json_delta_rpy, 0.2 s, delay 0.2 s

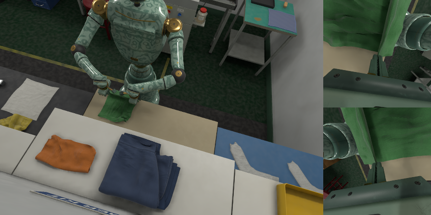R 446 -101 56, -18 0 -98, 98 1 -18, 3. L 444 115 54, -19 0 -98, -98 0 19, 3. Base. Camera 1037 349 1198, -46 -3 -89, -26 96 10

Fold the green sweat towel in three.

{"right": {"position": {"x": 4.0, "y": 0.5, "z": -7.1}, "rotation": {"roll": -0.2, "pitch": 1.5, "yaw": 0.0}, "grip": 0.01}, "left": {"position": {"x": 4.2, "y": 0.3, "z": -8.1}, "rotation": {"roll": -0.1, "pitch": 1.3, "yaw": 0.0}, "grip": 0.01}}
